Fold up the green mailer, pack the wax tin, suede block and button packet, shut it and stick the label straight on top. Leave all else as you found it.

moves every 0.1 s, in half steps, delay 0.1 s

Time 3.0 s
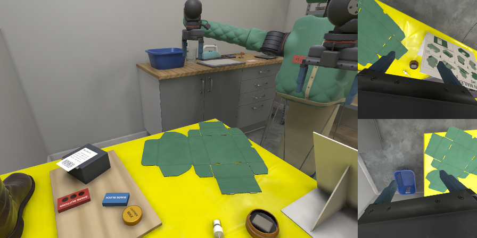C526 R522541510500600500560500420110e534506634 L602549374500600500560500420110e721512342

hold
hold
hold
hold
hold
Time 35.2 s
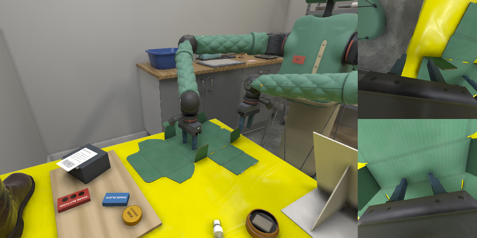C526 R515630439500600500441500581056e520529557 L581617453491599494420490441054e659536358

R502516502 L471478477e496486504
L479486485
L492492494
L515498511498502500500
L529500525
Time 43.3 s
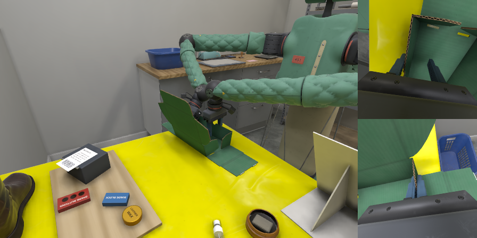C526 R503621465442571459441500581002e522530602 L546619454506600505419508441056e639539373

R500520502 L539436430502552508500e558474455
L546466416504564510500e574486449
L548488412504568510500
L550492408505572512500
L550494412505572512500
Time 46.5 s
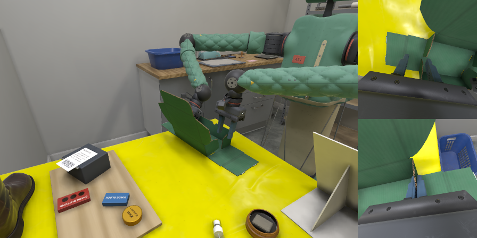C526 R503621465443571458441500581002e522530602 L547605419486599493441498581044e663530356

L467566514
L488562497
L496542494
L500520498
hold
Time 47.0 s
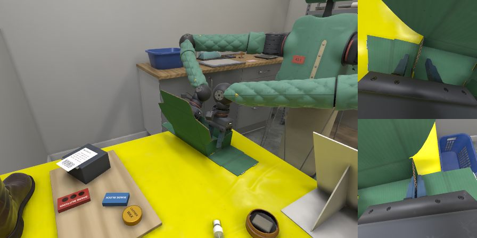C526 R503621465443571458441500581002e522530603 L540619422486598490441500580044e652537362

L502498500
hold
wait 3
L504498498
hold
hold
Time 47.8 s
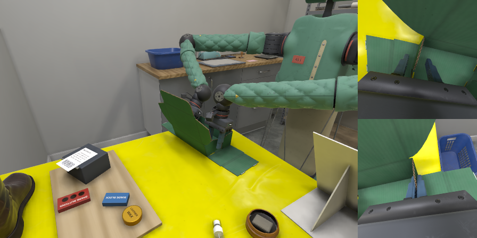C526 R503621465443571458441500581002e522530603 L540619422486598490441500580044e652538362

hold
L502498500500500500460
L502498500500500500460
L502498500500500500460
L502496500500500500460
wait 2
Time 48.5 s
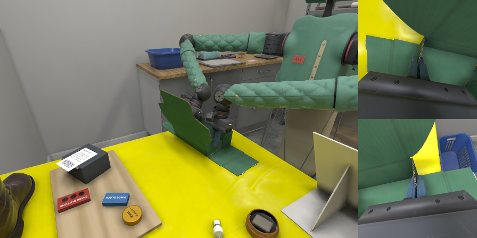C526 R503621465443571458441500581002e522530603 L540619422486598490441500581003e652538362

hold
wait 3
R498520504495502512512
hold
hold
R498520504492502510500
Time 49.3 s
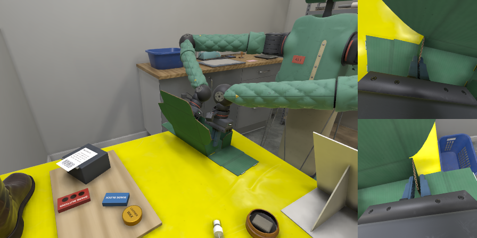C526 R503622465442571459441499581014e522530602 L540619422486599490441500581002e652538362

R500518506 L504500502494498506500e496496502
L506502504489498515500
L510506504483500521500
L512508503481500527500
L512510503481500525500
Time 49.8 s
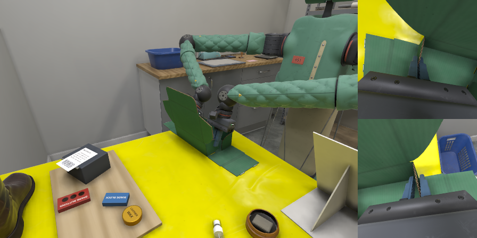C526 R503622466442570458441499581014e522531603 L541621423473594480441500581002e654537361

L510510504483498523500
L508508504487498519500
L506506502491500512500
L504504502494500506500
hold
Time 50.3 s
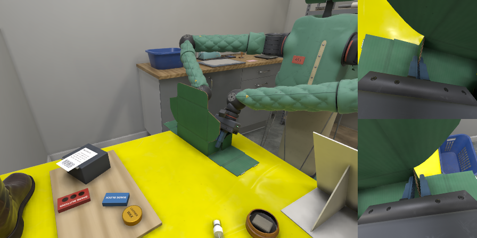C526 R503622466442570458441500581014e522531603 L542622424459586470441500581002e655538361

hold
R498514502494502508486
hold
hold
hold
hold
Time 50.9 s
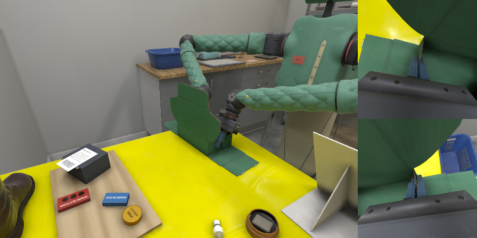C526 R503622466442570458441500581002e522531603 L542622424459586470441500580002e655538361

hold
L502502498500500500540
L502502498500500500540
L502502500500498500540
L502498502500500502523
hold
L504496498500500500500
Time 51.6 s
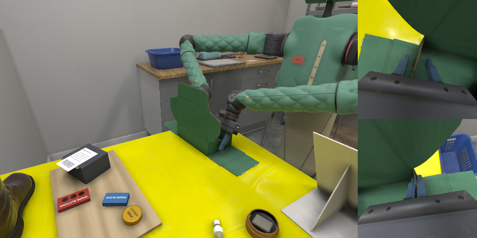C526 R503622466442570458441500581002e522531603 L542623424458586470441500581044e655539361

L508484504
L519462513
L535438516502500498500
L549420512506500494500
L559424487515502487500e555458471
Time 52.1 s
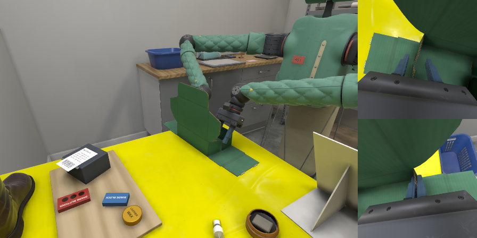C526 R503622466442570458441500581002e522531603 L548613427460587471441500580044e657535359

L564452449527504479500
L564484421535506472500
L562520415537506470500
R496514502 L555546423535504472500
L547562438529504477500
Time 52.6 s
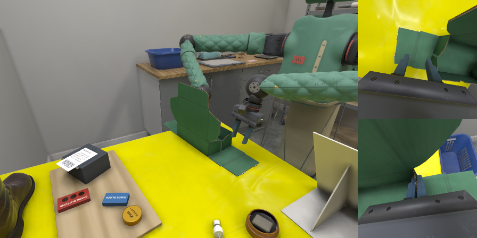C526 R503622466442570458441500581002e522531603 L564608411480598496443491582044e679530349

L538558452521504481500e532538491
L529542469515502487500e518524495
L515522483508500494500e504518500
L508510494
hold
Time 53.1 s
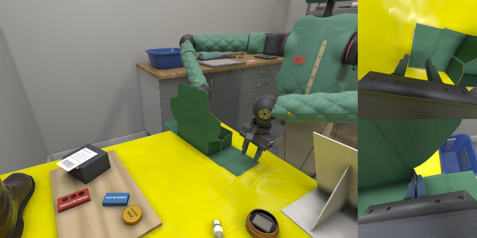C526 R503622466442570458441500581002e522531603 L571620401492599512443486581044e688538346

L502498500500500500500
L500498500
hold
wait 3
L500498502
hold
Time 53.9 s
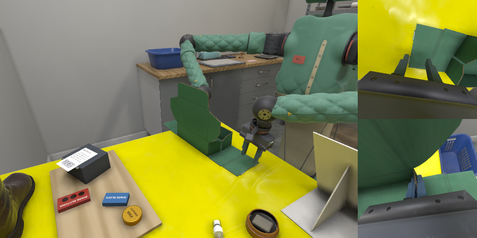C526 R503622466442570458441500581002e522531603 L571620401492599512443486581044e688538346

hold
hold
L502512500498500500500
L502526502496500498500
L502540502496500496500
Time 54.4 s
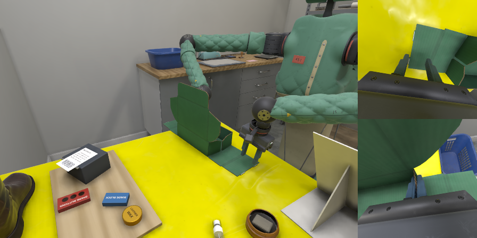C526 R503622466442570458441500581002e522531603 L571622401492599511443487581044e688539346

L502542502496500498500
L500534504
L496516504
L494504508
L493502512500500500500
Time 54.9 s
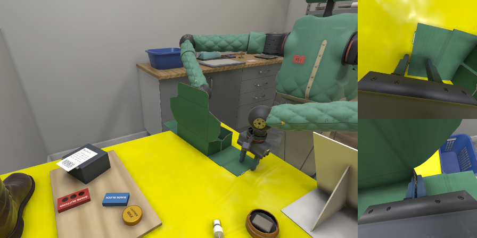C526 R503622466442570458441500581002e522531603 L570630402494599508443490581044e685543347

L493502512e478500507
L496498508e486500505
L496488508
L496472508
L495458512
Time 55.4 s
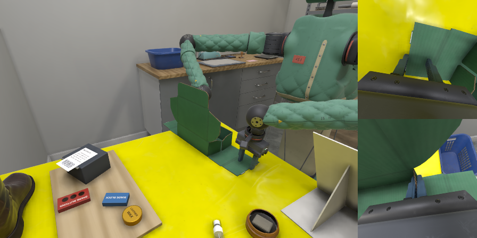C526 R503622466442570458441500581002e522531603 L569629403495600508442491581046e683542348

L491454518
L483450527
L481452529
L498474504504500504500e500496500
L521504473e530510491
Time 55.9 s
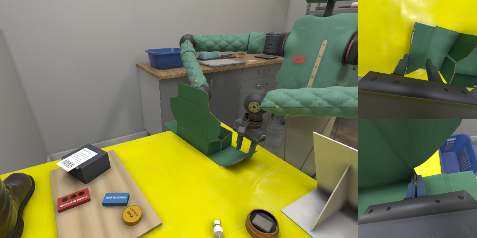C526 R503622466442570458441500581002e522531603 L567617407495600508443491581044e681537348

L532534460506500504500e542526488
L529552467506500504500e532536493
L513554483e508532500
L500544504
L489522519
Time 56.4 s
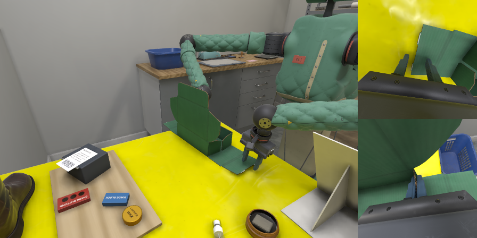C526 R503622466442570458441500581002e522531603 L572629400492599511443486581044e689541346

L485504523
L487500519
L492496510502500504500
L496484506505500514500
L496472506507498526500
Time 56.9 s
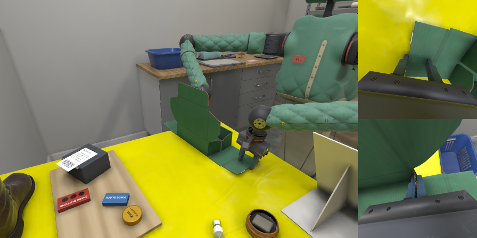C526 R503622466442570458441500581002e522531603 L569630403491599511443486581045e685543347

L494460508512494538500
L490458510514492545500
L487460515506492540500
L483468519493492524500
L479478527482494509500e464488506
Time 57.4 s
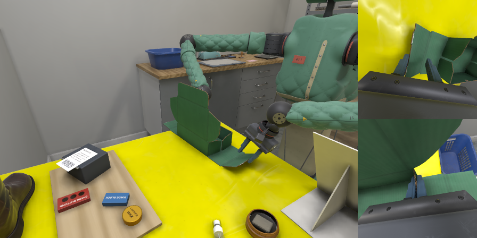C526 R503622466442570458441500581002e522531603 L566620406459590514447464576044e700546343

L479490529478496497500e440482511
L485494521484498497500e450488510
hold
hold
hold
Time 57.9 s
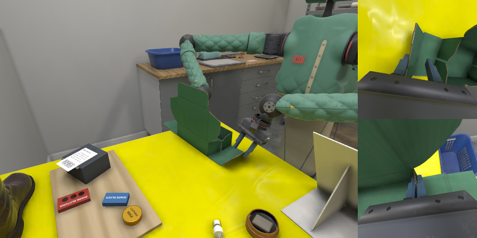C526 R503622466442570458441500581002e522531603 L564619409460591503445473579044e692543345

L502498502
L502498502500498500460
L500498502500500500460
L500498502500500500460
L500498502500500500474
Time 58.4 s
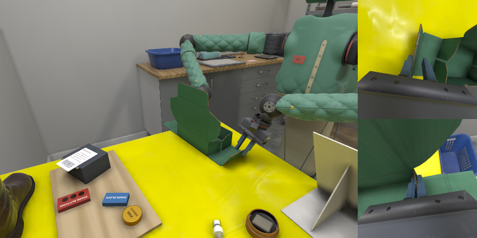C526 R503622466442570458441500581002e522531603 L564619409460591503445473579015e692543345

hold
hold
L502496500498500498500
L498480506490498492500
L493464514481498485500
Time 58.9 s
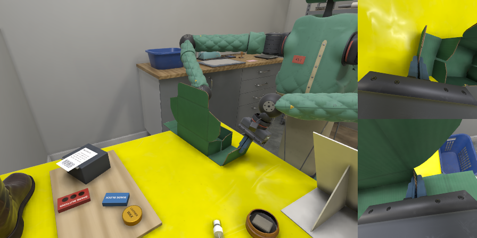C526 R503622466442570458441500581002e522531603 L563618410460592503445474579002e692543345

L483448525473498479500
L476440535467500475500
R496514502496500510500 L466440546465500474500
L461446556463500474500
L461462556465500478500
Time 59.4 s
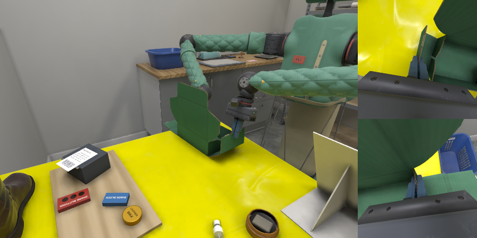C526 R503622466442570459442499581002e522531603 L558605418481595475442510581002e668528353

L466472550471500481500e385460575
L479482531484500491500e430478549
L494492508494500498500
L502496498
hold
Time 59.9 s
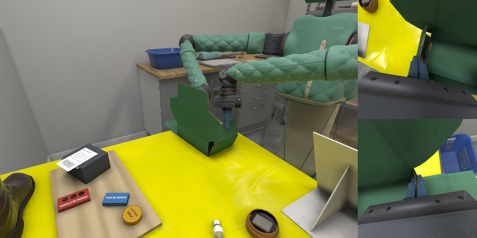C526 R503622466442570458441500581002e522531602 L552601426493591459445531578002e647519367

hold
L509500488508500510540
L521504471519500517540
L536500450529500527540e605518435
L541494442538500534528e637524426
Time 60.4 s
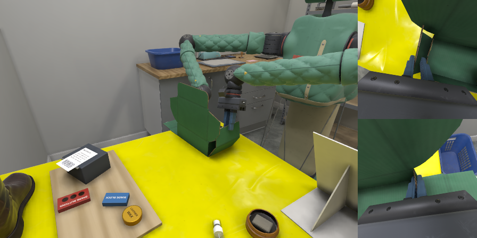C526 R503622466442570458441500581002e522531602 L554601422485593467443519580027e653521362

L543490440542500540500e657546427
L543500436542498540500
L547510428542498538500
L545520428542498538500
L539534436542498538500
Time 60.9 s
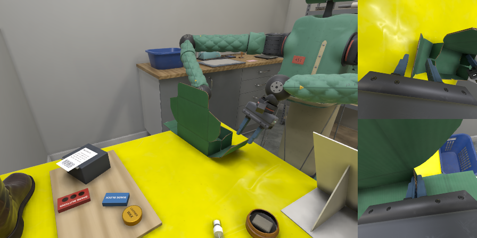C526 R503622466442570458441500581002e522531603 L566602405453588503445468577044e696532344

L530546447540498536500
L516558461536498532500e582560500
L497558486527498527500e536552504
L480550511519496521500e498556508
L469538527513494515500
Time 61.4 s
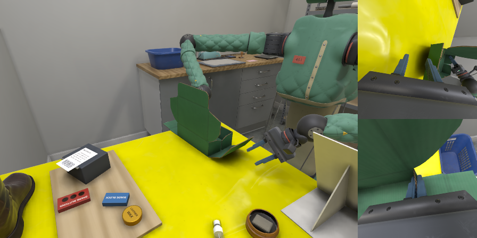C526 R503622466442570458441500581002e522531603 L570616394431567526457432560044e724549341

L460518542509492514500
L456500548505494512500
L460484546504496508500
L462476544506498506500
L464474542504500504500
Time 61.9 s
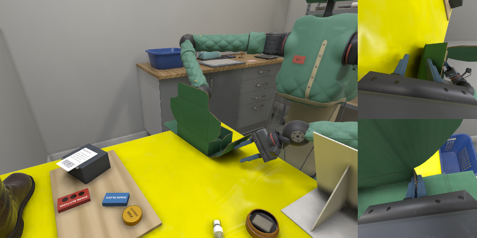C526 R503622466442570458441500581002e522531603 L559617405423557527462424552044e717561343

L462474546504500504500
L460478552
L460484554502500502500
L462486554
L466488550
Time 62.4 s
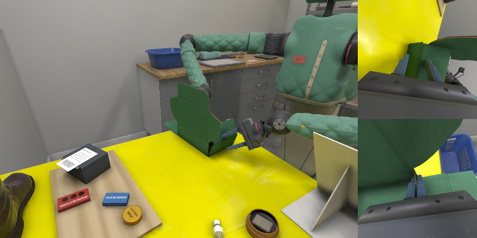C526 R503622466442570458441500581002e522531603 L548612419421554529464421550044e703567347

L472492543494500496500
L479500533483500489500
L485510523469500477500
L491522516454500466500
L495528512446500460500
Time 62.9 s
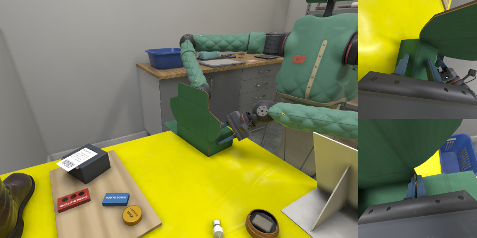C526 R503622466442570458441500581002e522531603 L542613427428567519456435561044e691566349

L496534508444502459500
L498540506446500458500
L498542504450500462500e386454547
L500540502461500470497e408468544
L502534500473500477500
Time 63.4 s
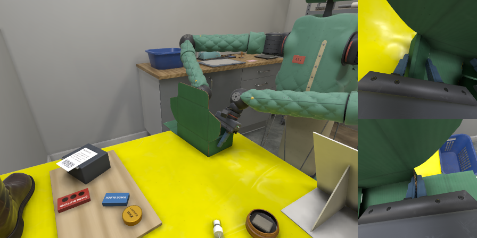C526 R503622466442570458441500581002e522531603 L541621428455587481442488581045e662550358

L502520500485500489500
hold
hold
L502500500
hold
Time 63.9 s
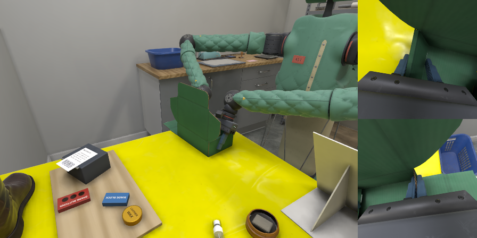C526 R503622466442570458441500581002e522531603 L541625428462588473442500581043e654547362

hold
L502498498500500500490
L504498496500500500490
L510496490502500500490
L513494483502500500490
L513494485500500500490
L511494487498500500466
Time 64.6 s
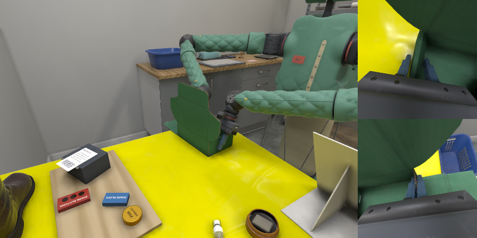C526 R503622466442570458441500581002e522531603 L543625426462589473442500582034e656547361

hold
hold
L502496498
hold
hold
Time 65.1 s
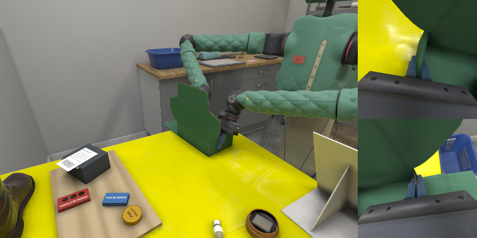C526 R503622466442570458441500581002e522531603 L544624425462588473442500582008e657546360

hold
R502496500500500500500 L502498500
hold
hold
hold
R502498500
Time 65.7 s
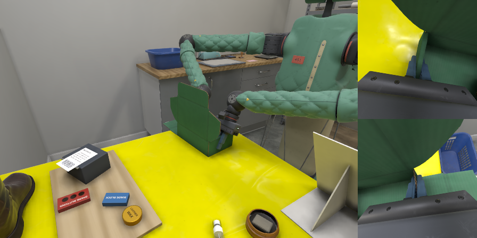C526 R503622466443571459441500581002e522530603 L544625425462588473442500582008e658546360

L504502500502500498506
L502510500
L502518500
L502526500
L502534500
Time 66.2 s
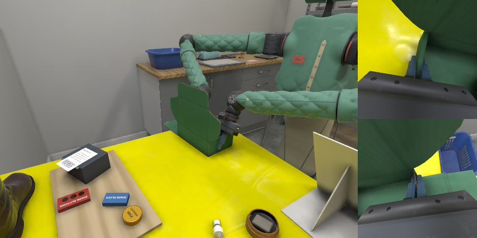C526 R503622466443571459441500581002e522530603 L544625425462588473443500582009e658547360

L502540500
L502542500500498500500
L502538498
L500536498496498506506
hold
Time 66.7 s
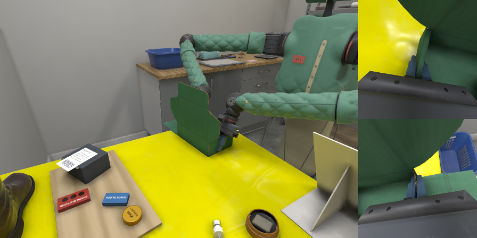C526 R503622466443571459441500581002e522530602 L544627425465590475442500582009e657548360

hold
hold
hold
hold
R500496498496500504540 L498530496492500508510
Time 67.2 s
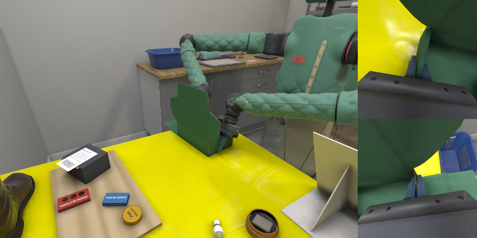C526 R503622466443571459441500581002e522530602 L544628426465591476442500582009e657549360

R500496498496500504540 L498530496492500508505
R500496498498500504540 L498530494492498508500
R500498500498500504500
hold
R500500500
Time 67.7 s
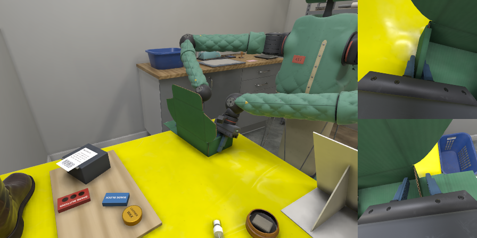C526 R504622466443571458441500581043e522531603 L544628426466591477443499582014e657549360

R500494500
R500482500
R506466508502500498500
R521450525508500490500
R524444551515502479500 L498524492
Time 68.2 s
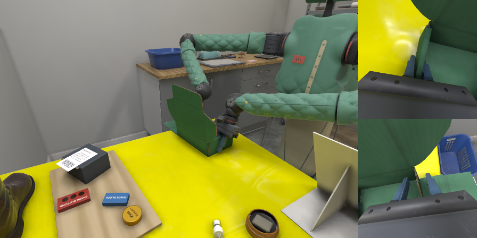C526 R504618466443571459441500581043e523529604 L544628426466591477443499582014e657549360

R514450583527502467500 L498514492
R497470604532500456500 L498508494
R479496611532498449500
R469524602526498445500e516490541
R464544586521498443500
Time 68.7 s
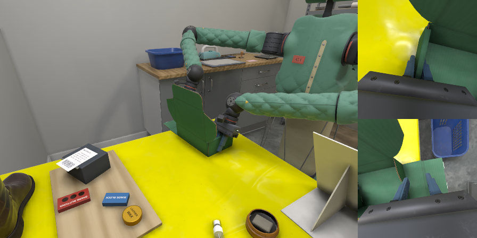C526 R505610488469592476441501581043e528518621 L544627426465590476443499582014e658548360

R467548564516496451500
R478538541511498467500
R487522525505500482500
R496506510
hold
